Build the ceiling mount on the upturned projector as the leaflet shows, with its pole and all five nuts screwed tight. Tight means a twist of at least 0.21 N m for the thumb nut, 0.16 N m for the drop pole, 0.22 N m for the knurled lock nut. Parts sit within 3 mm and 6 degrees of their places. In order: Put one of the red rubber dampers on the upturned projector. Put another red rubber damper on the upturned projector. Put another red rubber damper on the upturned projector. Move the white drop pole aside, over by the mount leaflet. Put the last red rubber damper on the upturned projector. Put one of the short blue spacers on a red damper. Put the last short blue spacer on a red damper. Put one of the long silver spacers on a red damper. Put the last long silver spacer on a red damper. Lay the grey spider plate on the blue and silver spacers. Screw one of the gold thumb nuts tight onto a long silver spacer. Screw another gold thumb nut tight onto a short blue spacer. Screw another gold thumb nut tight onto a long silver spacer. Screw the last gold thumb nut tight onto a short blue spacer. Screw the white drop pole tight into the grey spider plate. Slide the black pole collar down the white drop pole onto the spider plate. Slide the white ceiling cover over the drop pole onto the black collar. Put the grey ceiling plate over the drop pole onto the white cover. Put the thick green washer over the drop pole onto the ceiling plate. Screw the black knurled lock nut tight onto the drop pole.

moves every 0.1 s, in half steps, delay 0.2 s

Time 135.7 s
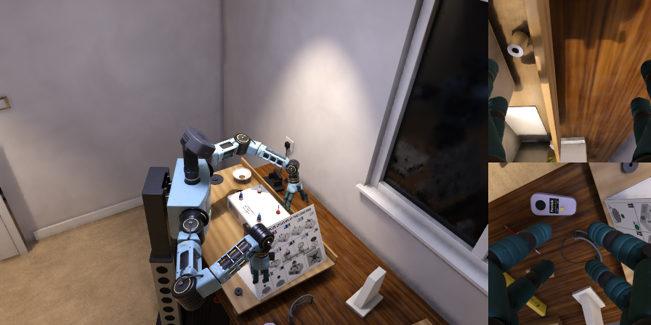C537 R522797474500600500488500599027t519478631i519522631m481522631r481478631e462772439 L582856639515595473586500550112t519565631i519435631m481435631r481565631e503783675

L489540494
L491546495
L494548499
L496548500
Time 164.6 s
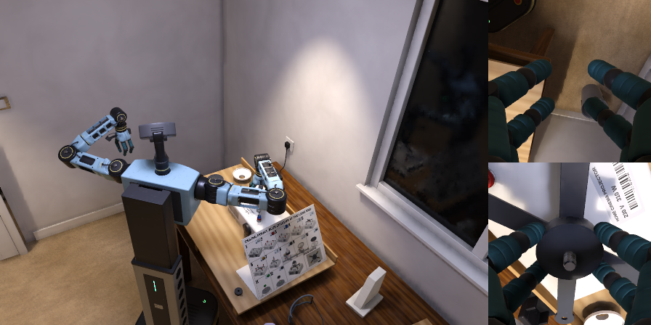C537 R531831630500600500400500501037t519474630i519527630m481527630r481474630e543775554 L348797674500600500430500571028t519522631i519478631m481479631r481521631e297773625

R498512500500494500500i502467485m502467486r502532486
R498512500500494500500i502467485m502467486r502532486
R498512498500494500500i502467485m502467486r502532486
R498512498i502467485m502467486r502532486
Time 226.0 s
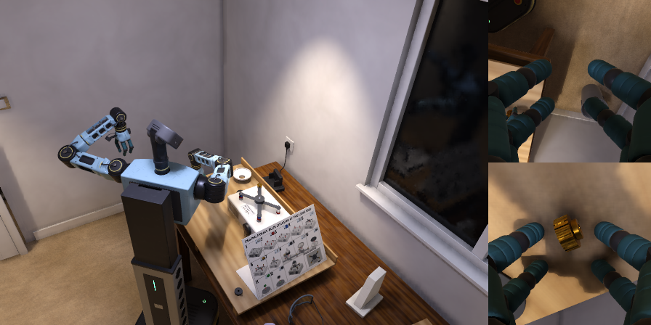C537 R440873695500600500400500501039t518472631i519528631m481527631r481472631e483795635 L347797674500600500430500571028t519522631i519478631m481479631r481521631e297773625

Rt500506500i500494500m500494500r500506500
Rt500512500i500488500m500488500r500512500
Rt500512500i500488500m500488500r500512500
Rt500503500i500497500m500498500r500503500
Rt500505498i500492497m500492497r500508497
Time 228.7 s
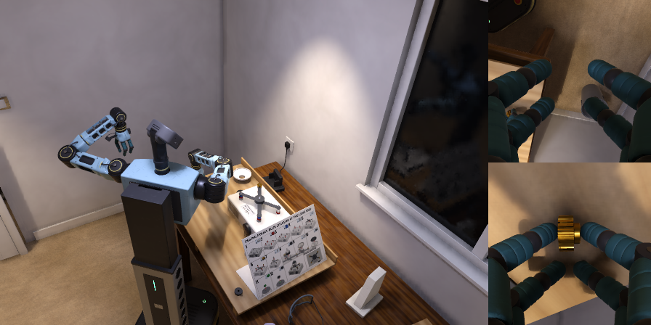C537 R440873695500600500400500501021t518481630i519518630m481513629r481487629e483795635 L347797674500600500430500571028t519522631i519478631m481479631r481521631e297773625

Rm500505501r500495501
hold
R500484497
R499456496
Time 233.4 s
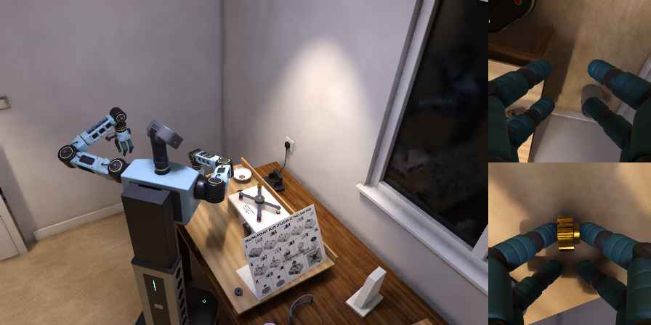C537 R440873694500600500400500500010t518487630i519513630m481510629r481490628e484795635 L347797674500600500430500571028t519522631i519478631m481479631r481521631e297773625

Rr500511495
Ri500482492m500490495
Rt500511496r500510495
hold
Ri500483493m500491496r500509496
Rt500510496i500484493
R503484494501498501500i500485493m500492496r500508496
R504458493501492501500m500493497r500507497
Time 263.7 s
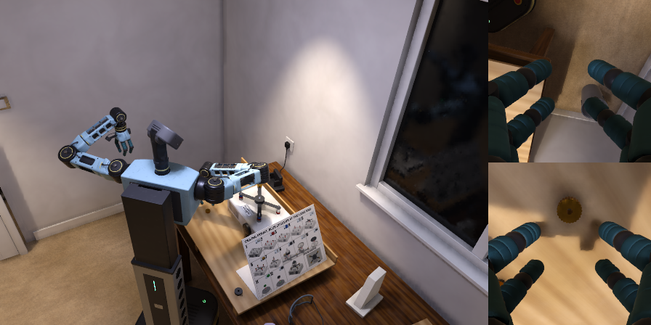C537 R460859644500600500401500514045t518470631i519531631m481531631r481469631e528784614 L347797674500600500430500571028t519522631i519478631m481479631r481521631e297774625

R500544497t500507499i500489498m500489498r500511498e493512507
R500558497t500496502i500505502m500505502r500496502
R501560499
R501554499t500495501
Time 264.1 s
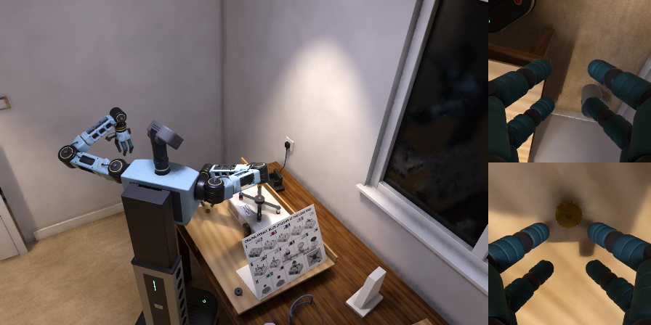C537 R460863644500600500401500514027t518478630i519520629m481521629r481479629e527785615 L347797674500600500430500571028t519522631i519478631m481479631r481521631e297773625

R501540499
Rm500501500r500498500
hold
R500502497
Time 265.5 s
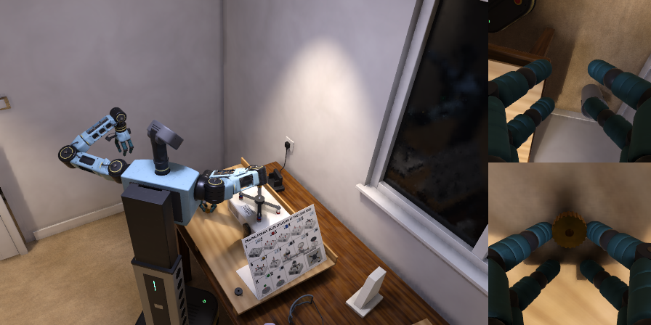C537 R460873644500600500401500514023t518480631i519519632m481516630r481484630e525790615 L347797674500600500430500571028t519522631i519478631m481479631r481521631e297774625

Rr500509496
hold
Ri500477490
hold
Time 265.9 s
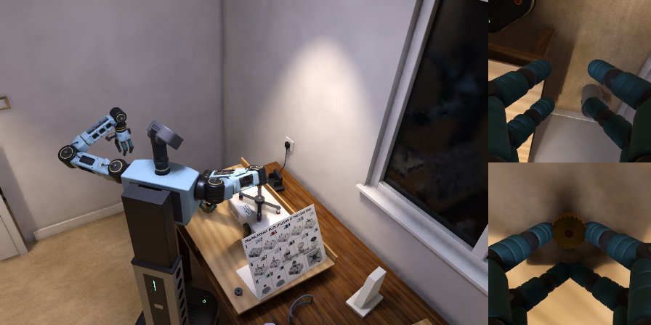C537 R460873644500600500401500514021t518481630i519518631m481506626r481494626e525790615 L347797674500600500430500571028t519522631i519478631m481479631r481521631e297774625

hold
R503482497501494499500
R506456497501486499500
R521428496500460500500
R543406495500428500500
R564402491499400499500
R577404490499384499500
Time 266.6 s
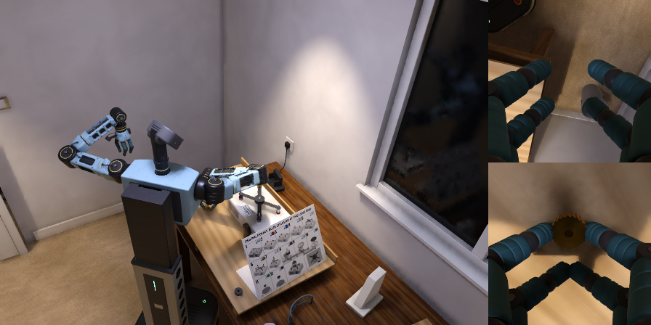C537 R461867644500600500400500507021t518481630i519518631m481506626r481494626e527787615 L347797674500600500430500571028t519522631i519478631m481479631r481521631e297774625

R581412492499376499500e547442427 Le501498501
R581418492499374499500e541452424
R581420492499374499500e536458424
R579420490499374499500
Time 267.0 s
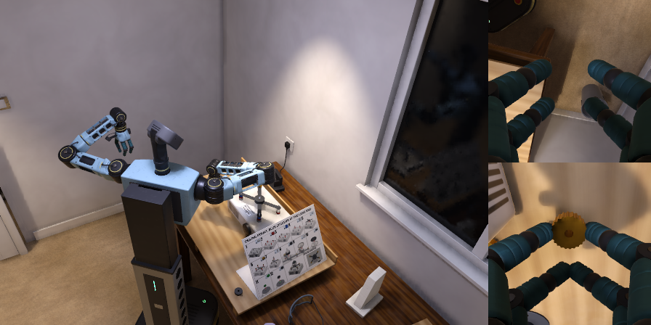C537 R472852643500600501413500450021t518481630i519518631m481506626r481494626e535777605 L347797674500600500430500571028t519522631i519478631m481479631r481521631e297774625

R585416490499374499500
R589414489499376499500
R582434490500394497500
R565472493500420497500
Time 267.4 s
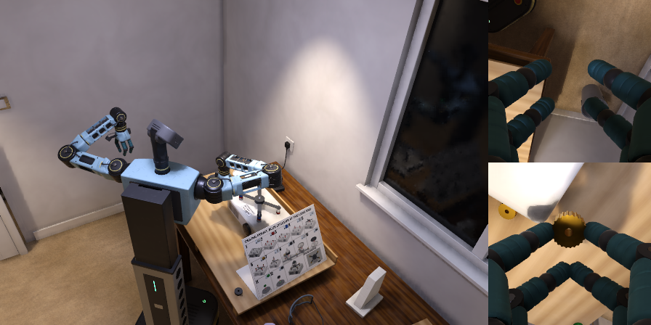C537 R485839642500600501466501406021t518481630i519518631m481506626r481494626e541771591 L347797674500600500430500571028t519522631i519478631m481479631r481521631e297773625

R543500495499450499500
R524508496499474499500
hold
hold
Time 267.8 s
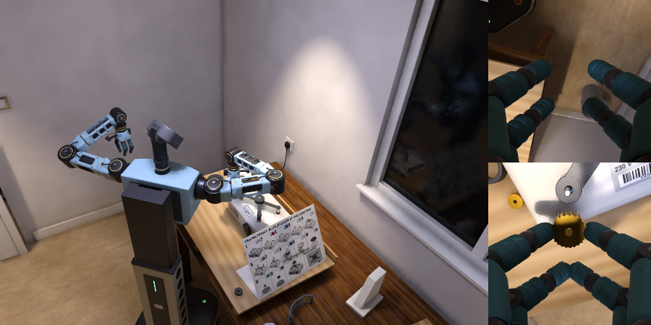C537 R496832641500600501516501401021t518481630i519518631m481506626r481494626e543771581 L347797674500600500430500571028t519522631i519478631m481479631r481521631e297773625

hold
hold
hold
R503502500
R507504502
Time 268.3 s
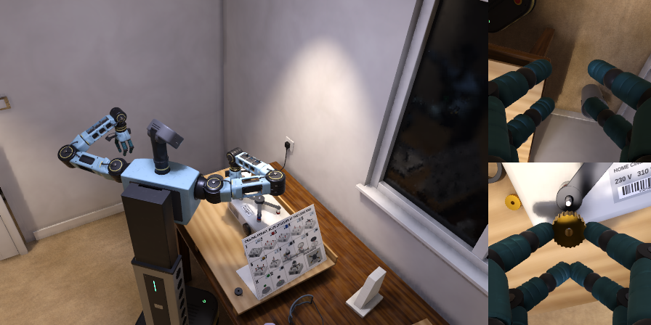C537 R497832641501600500521500402021t518481630i519518631m481506626r481494626e544771580 L347797674500600500430500571028t519522631i519478631m481479631r481521631e297773625

R510506502
R511506500
R511506500
R511506500
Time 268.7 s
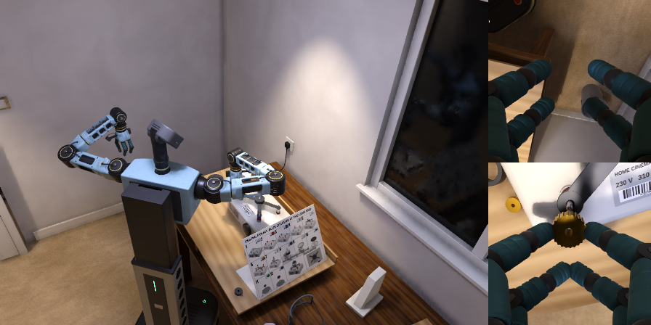C537 R499833642501600500520500402021t518481630i519518631m481506626r481494626e544771580 L347797674500600500430500571028t519522631i519478631m481479631r481521631e297773625

R511506500
R510506499
R507508499
R504510499
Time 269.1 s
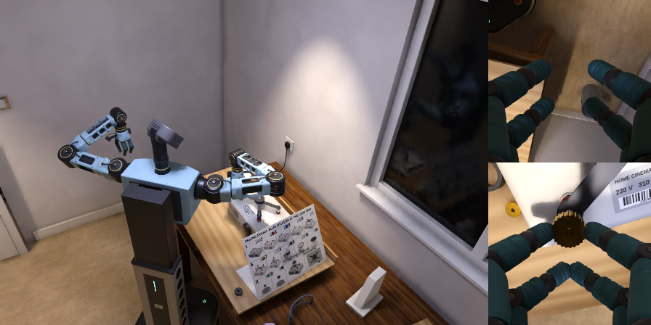C537 R500834642500600500520500402021t518481630i519518631m481506626r481494626e544772579 L347797674500600500430500571028t519522631i519478631m481479631r481521631e297773625

R501512499
R500512497
R500514497
R500514497
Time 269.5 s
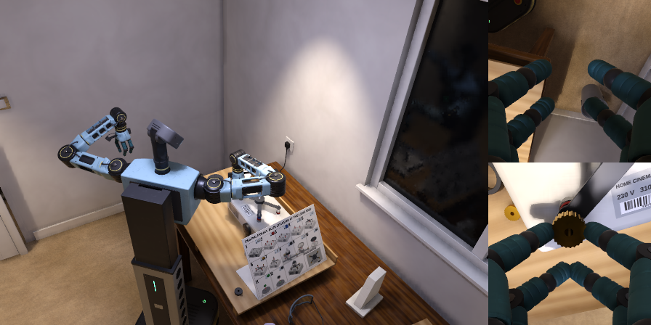C537 R501836642501600500520500402021t518481630i519518631m481506626r481494626e544772579 L347797674500600500430500571028t519522631i519478631m481479631r481521631e297773625

R500512497
R500512497
hold
R500498497
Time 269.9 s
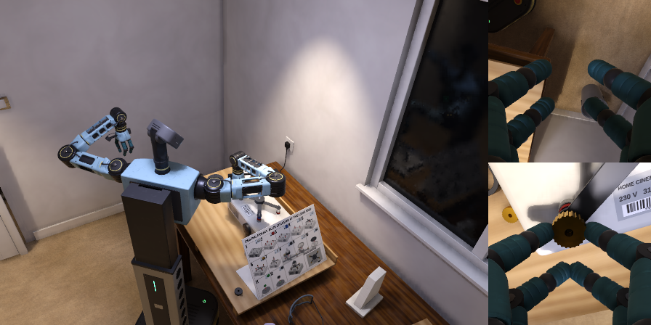C537 R501838642501600500520500402021t518481630i519518631m481506626r481494626e544773579 L347797674500600500430500571028t519522631i519478631m481479631r481521631e297773625

hold
hold
hold
hold
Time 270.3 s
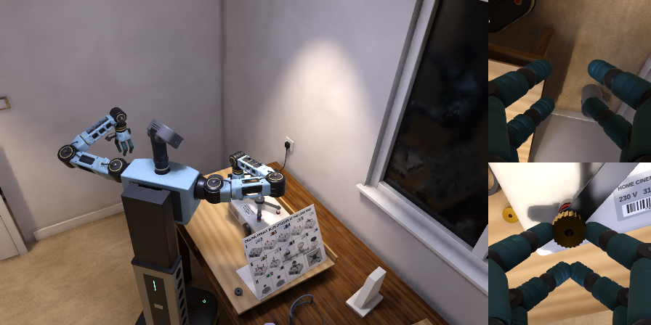C537 R501838642501600500520500402021t518481630i519518631m481506626r481494626e544773579 L347797674500600500430500571028t519522631i519478631m481479631r481521631e297773625

hold
R500500506500546500500
R500500514500594500500
R502500520500632500500
R507500521501646501500
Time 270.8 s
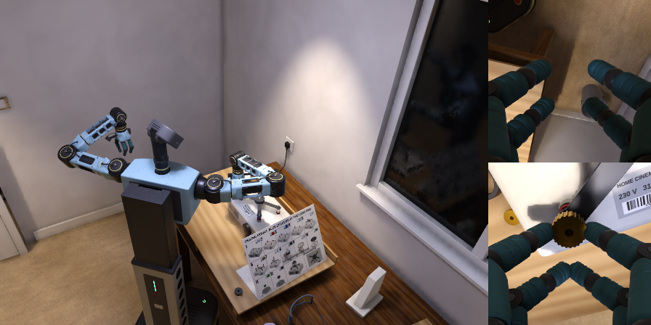C537 R501838643501600500509500400021t518481630i519518631m481506626r481494626e544773579 L347797674500600500430500571028t519522631i519478631m481479631r481521631e297773625

R512500519501648501500e497498511
R515500516501650501500e498496507
R520500512500650500500e500496503
R522500509500652500500e500500500
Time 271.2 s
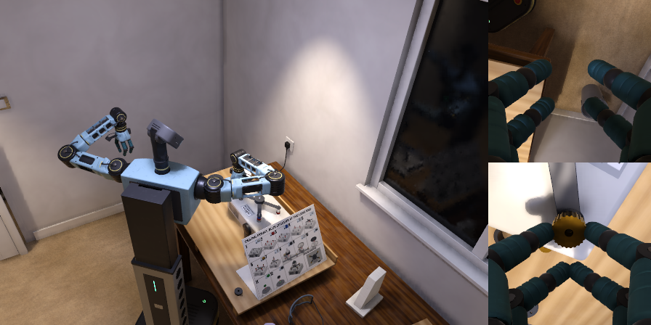C537 R502838646500600500435500424021t518481630i519518631m481506626r481494626e543773582 L347797674500600500430500571028t519522631i519478631m481479631r481521631e297773625

R524500502500652500500e500498494
R526500498501650499500
R523500492501650499500
R521500488501650499500
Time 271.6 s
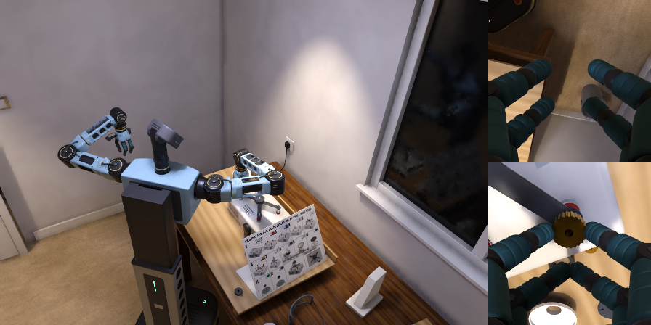C537 R506838648500600500400500498021t518481630i519518631m481506626r481494626e543773582 L347797674500600500430500571028t519522631i519478631m481479631r481521631e297773625

R520500483500650500500
R516500479500650500500
R512500475500652500500
R508500473500652500500e502502473
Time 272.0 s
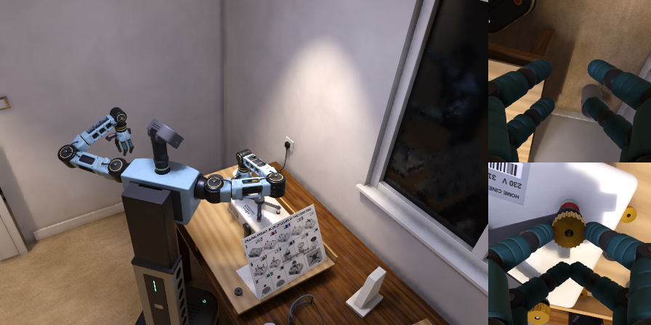C537 R509838646500600500432500573021t518481630i519518631m481506626r481494626e544774579 L347797674500600500430500571028t519522631i519478631m481479631r481521631e297773625

R502500473500652500500e501500475
R496500473500650500500e500500477
R492500474500650500500e500500483
R488500476500650500500e500502489
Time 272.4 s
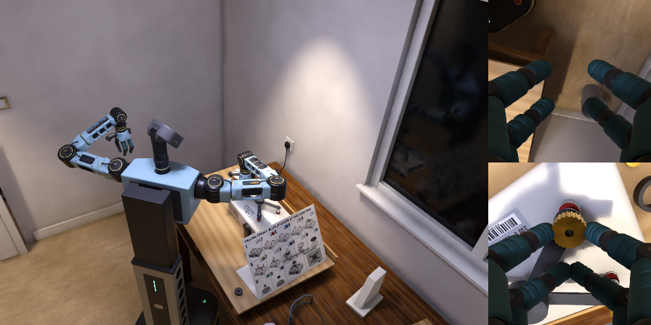C537 R511838643500600500510500599021t518481630i519518631m481506626r481494626e544774575 L347797674500600500430500571028t519522631i519478631m481479631r481521631e297772625

R483500480500650500500e500502494
R479500484500650500500
R478500488500652500500
R476500492500652500500
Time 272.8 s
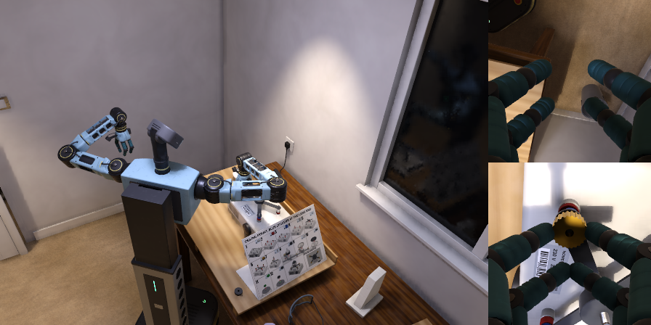C537 R509838639500600500581500559021t518481630i519519631m481506626r481494626e544774572 L347797674500600500430500571028t519522631i519478631m481479631r481521631e297773625

R475500497500652500500e500496517
R477500502500642500500e500496520
R483500502500604500500e500496517
Re500500511
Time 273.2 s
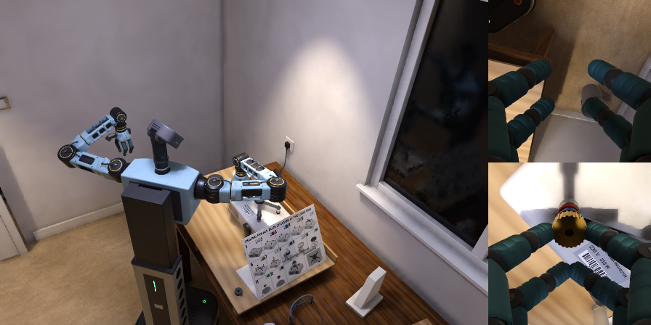C537 R505838638500600500598500478021t518481630i519519631m481506626r481494626e544775573 L347797674500600500430500571028t519522631i519478631m481479631r481521631e297773625

hold
hold
R500500497501502501500
hold
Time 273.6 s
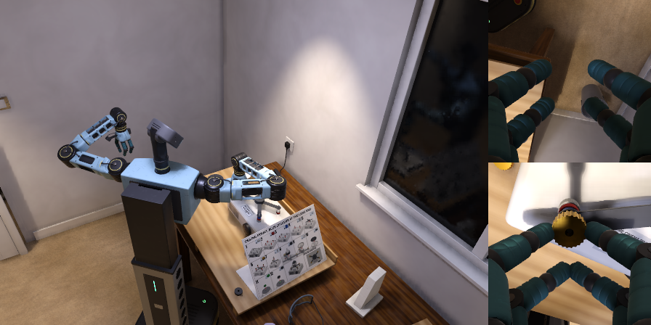C537 R503838639500600500584499446021t518481630i519519631m481506626r481494626e544774575 L347797674500600500430500571028t519522631i519478631m481479631r481521631e297772625

hold
hold
R500500497500498500500t500507498i500487496m500496498r500504498
R500500497500490500500t500499500i500499500m500501500r500501500
R506500494500454500500t500498500i500502500m500502500r500498500
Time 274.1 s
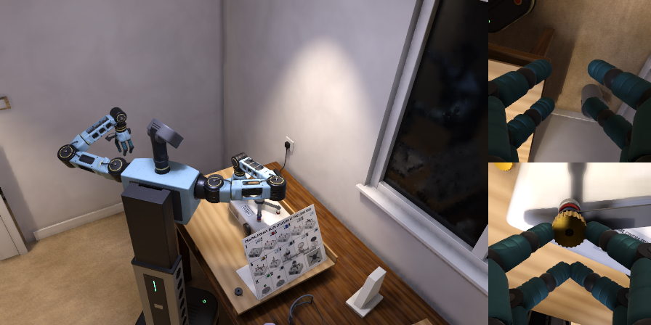C537 R503838639500600500584500445021t518481630i519519631m481506626r481494626e544774575 L347797674500600500430500571028t519522631i519478631m481479631r481521631e297772625

R513502493500412500500t500496500i500504500m500504500r500496500
R520502495500378500500t500493500i500507500m500511502r500487502
R523500498500362500500t500493500i500507499m500514503r500485503
R523500500500356500500t500497500i500504499m500513503r500486503
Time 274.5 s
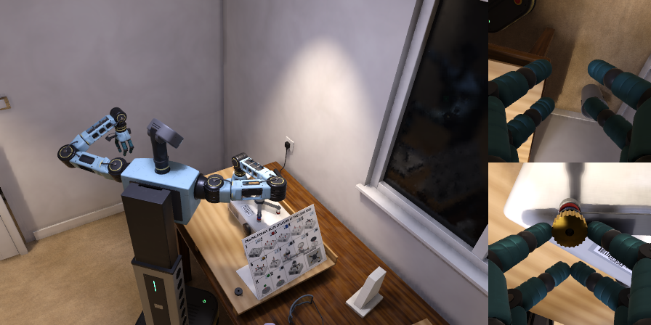C537 R504838639500600500593500464027t518479630i519521631m481508627r481492627e544775574 L347797674500600500430500571028t519522631i519478631m481479631r481521631e297772625

R523500503500356500500i500501500m500509502r500491502e500494497 Le501502501
R521500510500356500500m500506502r500494502
R518498513500356500500
R514498517500354500500
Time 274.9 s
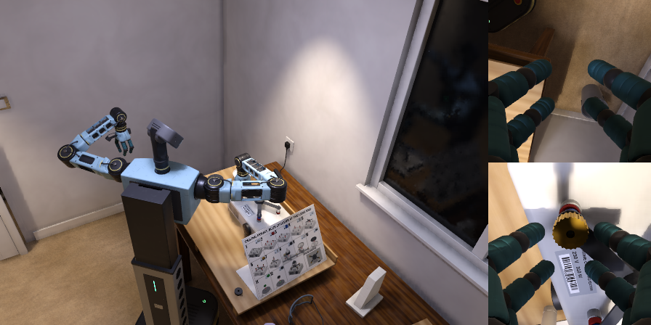C537 R508839639500600500592500540038t518473631i519527631m481522630r481477630e544775572 L347797674500600500430500571028t519522631i519478631m481479631r481521631e297772625

R510498519500354500500r500499500
R505500520500354500500m500501500
R501500521500354500500e498494524 Le503500503
R495500521500354500500
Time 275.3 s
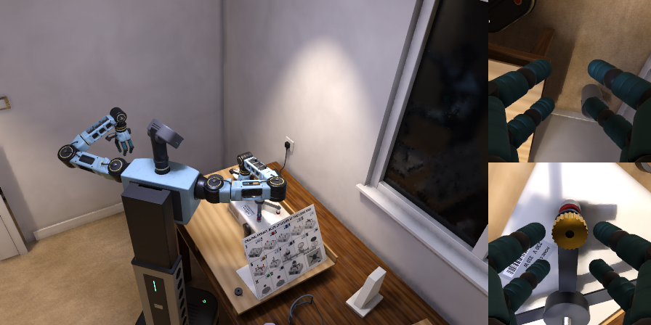C537 R510839642500600500534500594037t518473631i519527631m481526631r481474631e544774574 L347797674500600500430500571028t519522631i519478631m481479631r481521631e297773625

R491498520503354500500
R487498518501356501500
R484500515500356500500
R480500511500354500500e495494524
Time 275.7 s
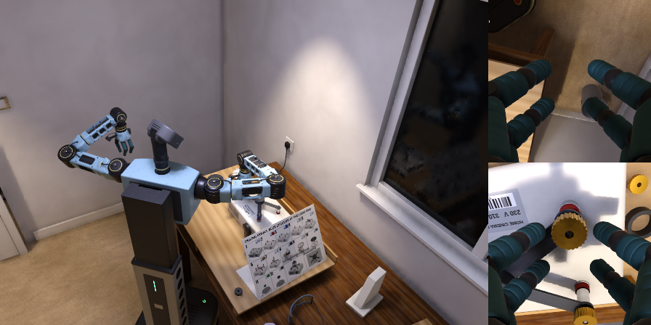C537 R510839645500600500454500589037t518473631i519527631m481526631r481474631e544774577 L347797674500600500430500571028t519522631i519478631m481479631r481521631e297773625

R479500507501354499500
R476498501500354500500
R477498497500356500500
R476498492500356500500
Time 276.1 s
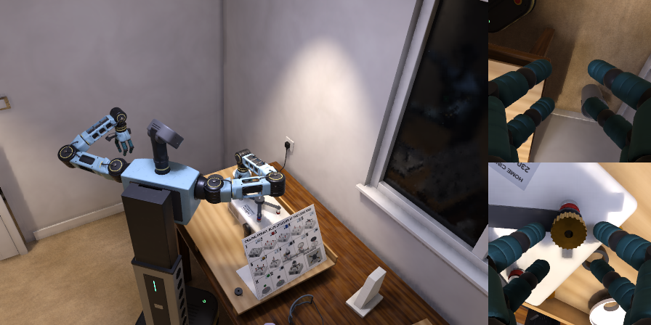C537 R507839648500600500404500528037t518473631i519527631m481526631r481474631e544773581 L347797674500600500430500571028t519522631i519478631m481479631r481521631e297773625

R480500488501356501500e499496501
R482500484500354500500
R485500481500354500500
R488498479500354500500
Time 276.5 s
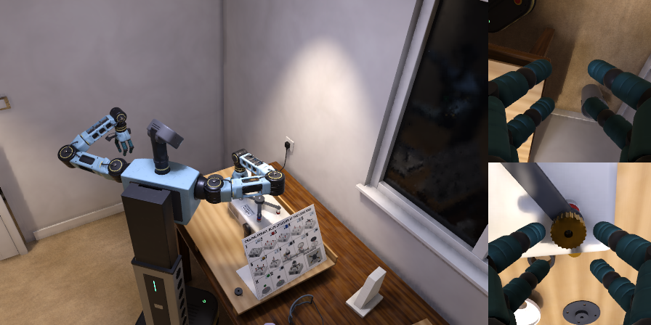C537 R503839647500600500414500449037t518473631i519527631m481526631r481474631e543773583 L347797674500600500430500571028t519522631i519478631m481479631r481521631e297773625

R492498474500354500500
R498498474500356500500
R502500476500362500500e503498477
R502500482500400500500
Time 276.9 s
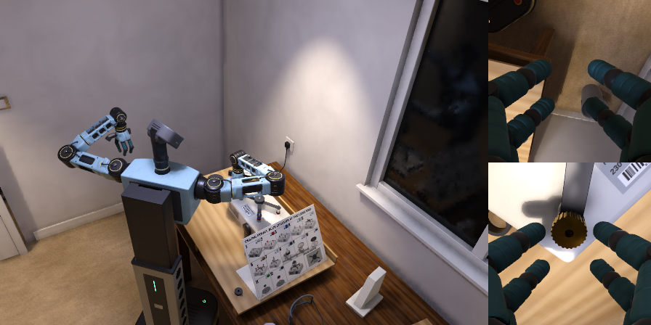C537 R501839644500600500478500402037t518473631i519527631m481526631r481474631e544773581 L347797674500600500430500571028t519522631i519478631m481479631r481521631e297773625

hold
R500500494
hold
hold
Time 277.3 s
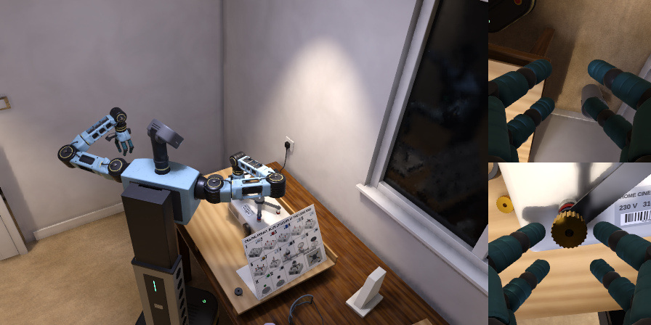C537 R501839641500600500539500408037t518473631i519527631m481526631r481474631e544773579 L347797674500600500430500571028t519522631i519478631m481479631r481521631e297773625

hold
R501498499t500511500i500488500m500488500r500512500
R501498499501502501500
Rt500511500i500488500m500489500r500511500
R501500499501510501500t500501499i500495498m500496498r500504498
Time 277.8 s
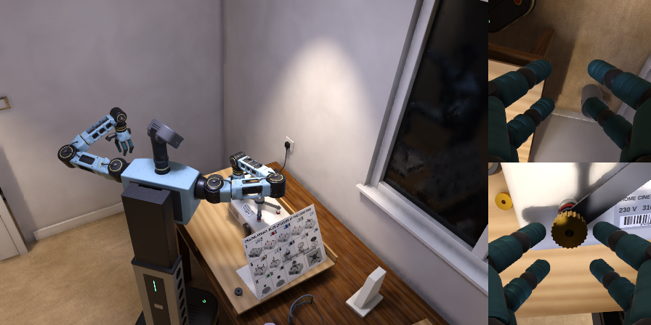C537 R501839641500600500541500409033t518476631i519525631m481524631r481476631e544773578 L347797674500600500430500571028t519522631i519478631m481479631r481521631e297773625

R498500504499546501500t500508496i500484493m500489494r500511494
R498500513499586501500t500515493i500475487m500481489r500519489
R498500518500620500500t500517493i500475488m500481490r500519490
R502500520500636500500t500519493i500473487m500486493r500514493e495494518
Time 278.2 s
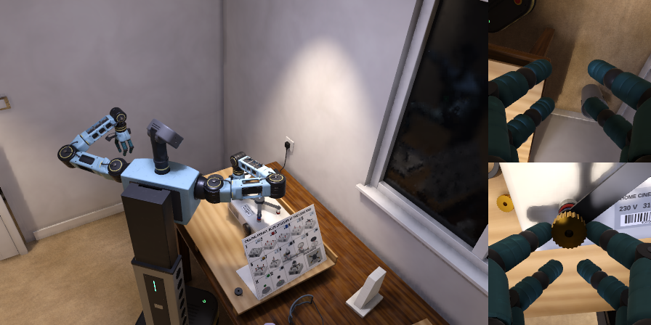C537 R501839641500600500534500406023t518480631i519519631m481513629r481487629e544773578 L347797674500600500430500571028t519522631i519478631m481479631r481521631e297773625

R507498521500642500500m500487494r500513494
R512498519500644500500
R515498516500646500500
R518500513500646500500
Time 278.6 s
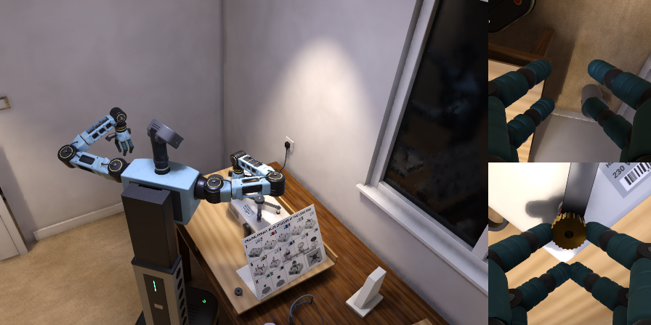C537 R501839645499600500465500406021t518481630i519518631m481506626r481495626e544773581 L347797674500600500430500571028t519522631i519478631m481479631r481521631e297773625

R521500508500646500500
R523500503500646500500e500498494
R524500499500646500500e500496494
R523500495499646501500
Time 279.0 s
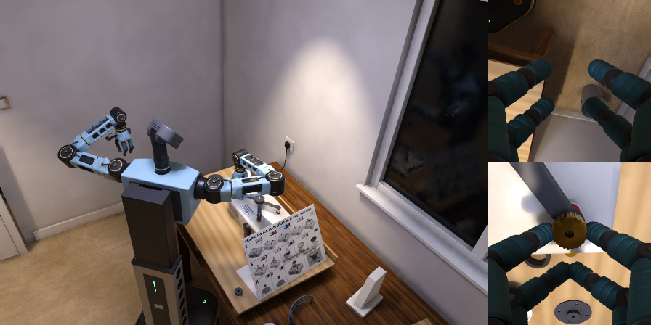C537 R504839648499600500408500461021t518482630i519519631m481506626r481495626e543774582 L347797674500600500430500571028t519522631i519478631m481479631r481521631e297773625

R523500489499646501500
R520500486499644501500
R519498482499644499500
R513498479499644499500
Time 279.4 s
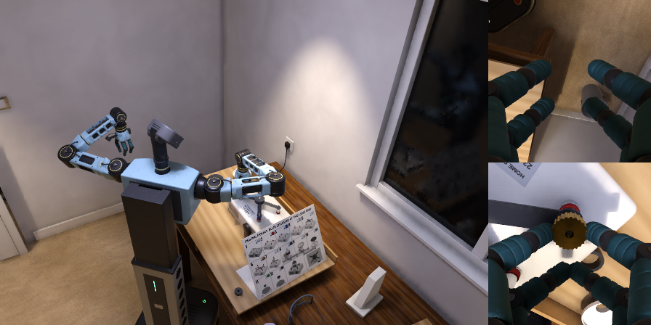C537 R508839647499600500409499541021t518482630i519519631m481506626r481495626e544773580 L347797674500600500430500571028t519522631i519478631m481479631r481521631e297773625

R510498476499646499500
R506500475500646500500e502498476 Le503500500
R501500475500646500500
R495500474500646500500
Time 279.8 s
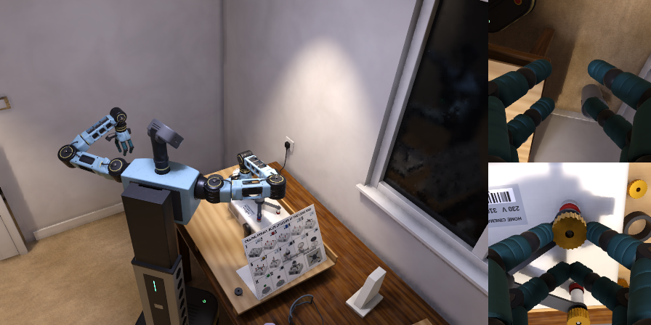C537 R510839645500600500467500594021t518482630i519519631m481506626r481495626e544774576 L347797674500600500430500571028t519522631i519478631m481479631r481521631e297773625

R491500476500646500500
R488500479499646501500
R483500483499646501500
R480498485499646501500
